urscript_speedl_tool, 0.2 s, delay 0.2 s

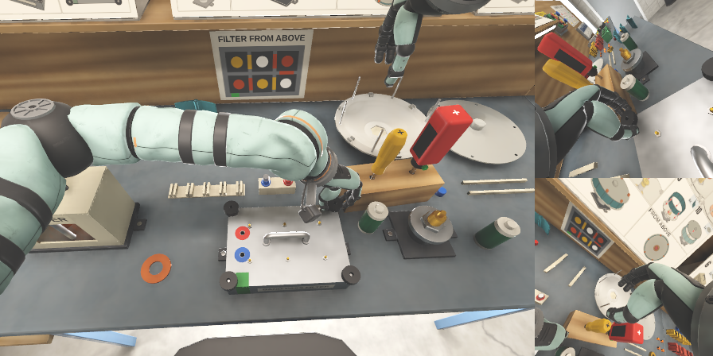R 161 194 324, 0 100 0, 14 0 99, 41, tips 12 13 104, 20 66 105, 6 66 105. L 129 429 253, 0 100 0, -95 0 -31, 25, tips 13 -20 105, 20 -58 105, 6 -58 105. Base. Head -3 46. Camera 1346, 0 81 59, 100 -1 0

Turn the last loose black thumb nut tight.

speedl(in_tool([0.000, 0.000, 0.000, 0.00, 0.00, 0.00]), a=5) # right
rq_move(125) # right
set_thumb([0.000, 0.000, 0.000]) # right
set_index([0.000, 0.000, 0.000]) # right
set_middle([0.000, 0.000, 0.000]) # right
speedl(in_tool([0.000, 0.000, 0.000, 0.00, 0.00, 0.00]), a=5) # left
rq_move(241) # left
set_thumb([0.007, -0.079, -0.028]) # left
set_index([-0.006, 0.043, -0.011]) # left
set_middle([0.001, 0.042, -0.015]) # left
set_base([0.000, 0.000, 0.00])
set_head([0.00, 0.00])
